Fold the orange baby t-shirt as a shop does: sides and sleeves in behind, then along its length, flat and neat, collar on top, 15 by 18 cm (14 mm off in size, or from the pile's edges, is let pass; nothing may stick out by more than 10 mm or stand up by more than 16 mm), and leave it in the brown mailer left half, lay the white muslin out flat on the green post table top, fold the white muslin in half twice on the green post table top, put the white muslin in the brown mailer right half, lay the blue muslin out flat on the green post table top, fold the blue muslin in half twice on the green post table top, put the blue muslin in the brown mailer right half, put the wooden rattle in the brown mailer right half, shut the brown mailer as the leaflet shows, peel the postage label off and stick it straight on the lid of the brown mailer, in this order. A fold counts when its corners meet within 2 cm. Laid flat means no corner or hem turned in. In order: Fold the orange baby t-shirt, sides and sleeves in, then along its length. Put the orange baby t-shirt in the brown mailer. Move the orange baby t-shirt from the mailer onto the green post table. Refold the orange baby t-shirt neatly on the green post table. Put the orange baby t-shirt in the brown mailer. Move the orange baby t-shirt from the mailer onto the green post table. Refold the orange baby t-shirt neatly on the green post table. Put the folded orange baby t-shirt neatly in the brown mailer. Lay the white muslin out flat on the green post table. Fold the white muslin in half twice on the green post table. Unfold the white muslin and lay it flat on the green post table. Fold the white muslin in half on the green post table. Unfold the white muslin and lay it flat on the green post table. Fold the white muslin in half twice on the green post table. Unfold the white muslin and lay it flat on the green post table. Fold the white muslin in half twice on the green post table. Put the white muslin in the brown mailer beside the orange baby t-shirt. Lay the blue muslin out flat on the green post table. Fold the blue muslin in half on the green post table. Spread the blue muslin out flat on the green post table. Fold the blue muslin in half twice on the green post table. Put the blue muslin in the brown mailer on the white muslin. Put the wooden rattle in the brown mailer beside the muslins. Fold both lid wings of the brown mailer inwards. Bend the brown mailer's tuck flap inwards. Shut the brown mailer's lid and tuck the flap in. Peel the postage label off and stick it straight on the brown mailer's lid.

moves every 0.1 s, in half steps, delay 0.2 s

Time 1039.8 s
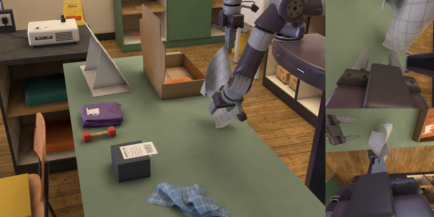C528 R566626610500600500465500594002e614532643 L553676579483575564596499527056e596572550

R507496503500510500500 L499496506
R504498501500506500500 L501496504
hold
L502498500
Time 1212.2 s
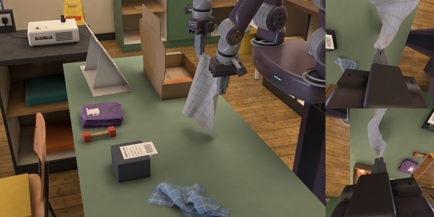C528 R537629601497600499423497436002e588529625 L551646558495598517597501525002e597535546

R511504516502526498500 L506468499478500494500
R511506516500528498500 L506466499480500494500
R511506516500528498500 L508466500480500494500
R511504514502524498500 L506468501481500495500
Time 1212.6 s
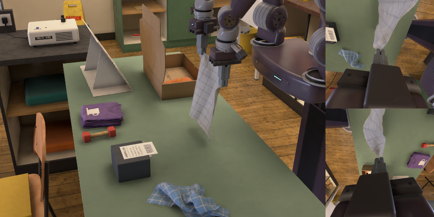C528 R539630605499600500412499453002e588529627 L553639557499600501597500525002e601533549

R510504512502522500500 L506472501483500495500
R510504510500518500500 L506478499485500497500
R507502507500512500500 L504484497489500498500
R503500504500506500500 L502490500
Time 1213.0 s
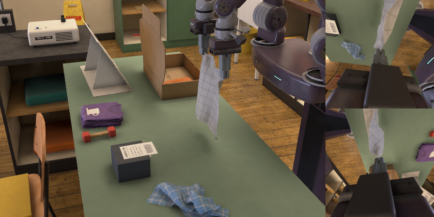C528 R541632608500600500405500470002e589528627 L554633557503599487597500525002e603531552

L502496500498500498500
R502498500
hold
hold
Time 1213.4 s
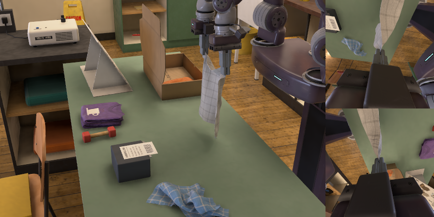C528 R541632608500600500404500474002e589528628 L554631557504598483597500525002e603531552

hold
L504500499
R502498498
hold
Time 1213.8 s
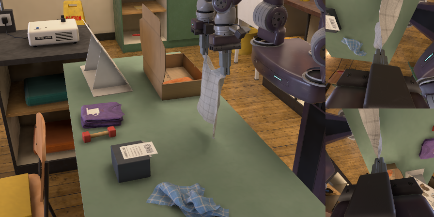C528 R541632608500600500404500473002e589528628 L554631557504598483597500525002e603531552

hold
hold
hold
hold
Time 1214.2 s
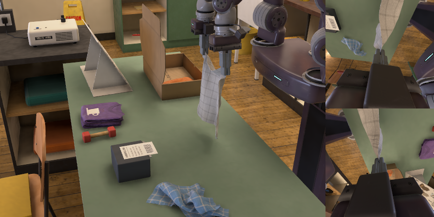C528 R541632608500600500404500473002e589528628 L554631557504598483597500525002e603531552

hold
hold
hold
hold
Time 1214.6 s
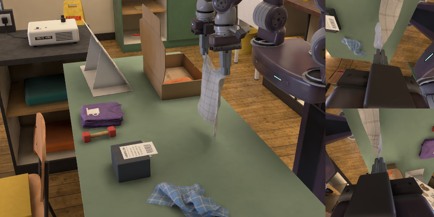C528 R541632608500600500404500473002e589528628 L554631557504598483597500525002e603531552

hold
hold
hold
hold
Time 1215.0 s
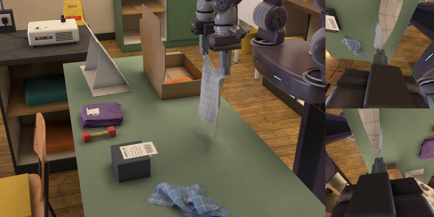C528 R541632608500600500404500473002e589528628 L554631557504598483597500525002e603531552

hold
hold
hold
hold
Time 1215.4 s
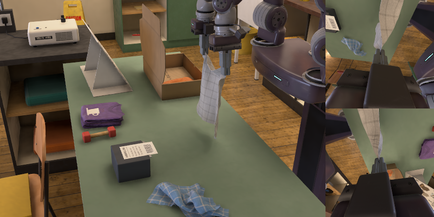C528 R541632608500600500404500473002e589528628 L554631557504598483597500525002e603531552

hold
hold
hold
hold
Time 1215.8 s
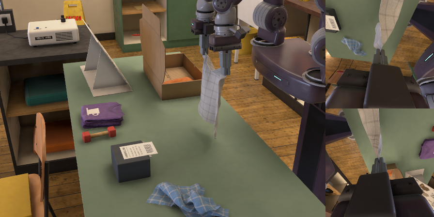C528 R541632608500600500404500473002e589528628 L554631557504598483597500525002e603531552

B499500500
B490500500
B475500500
B461500500
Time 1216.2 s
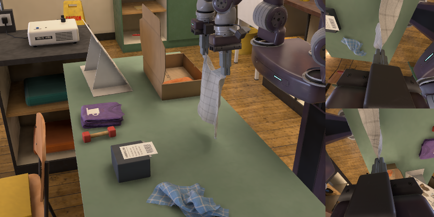C528 R542632608500600500404500473002e591528628 L555632557505598483597500525002e605531553

B452500500
B449500500
B454500499
B465500499
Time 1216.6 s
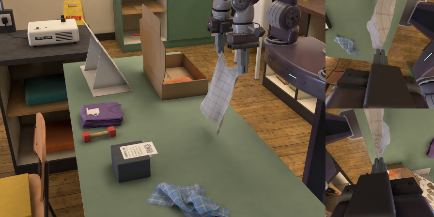C528 R563631614499600500404499473002e611528633 L576631563504598483597501525002e624531557

B481500500
hold
hold
hold
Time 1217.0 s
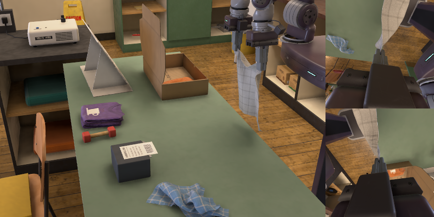C528 R572632616499600500404499474002e619529635 L585631565504598483597501525002e633532560

hold
hold
hold
hold
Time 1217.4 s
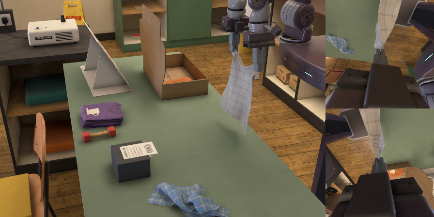C528 R571632616500600500404500474002e619528636 L584631565504598483597500525002e633531560

hold
hold
hold
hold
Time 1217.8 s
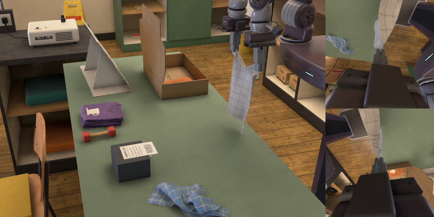C528 R571632616500600500404500474002e619528635 L584631565504598483597500525002e633531560

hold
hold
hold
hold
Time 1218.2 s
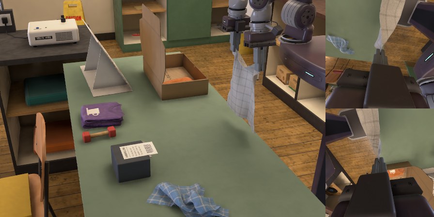C528 R571632616500600500404500474002e619528635 L584631565504598483597500525002e633531560

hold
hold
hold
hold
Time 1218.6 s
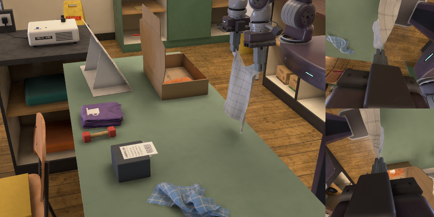C528 R571632616500600500404500474002e619528635 L584631565504598483597500525002e633531560

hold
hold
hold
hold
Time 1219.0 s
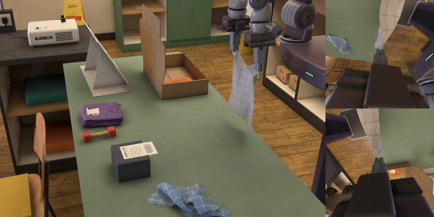C528 R571632616500600500404500474002e619528635 L584631565504598483597500525002e633531560

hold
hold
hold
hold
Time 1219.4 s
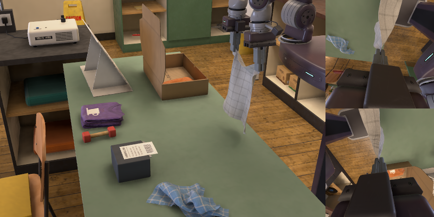C528 R571632616500600500404500474002e619528635 L584631565504598483597500525002e633531560

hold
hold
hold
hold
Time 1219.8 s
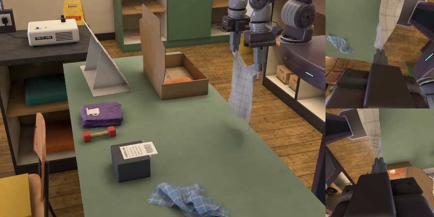C528 R571632616500600500404500474002e619528635 L584631565504598483597500525002e633531560

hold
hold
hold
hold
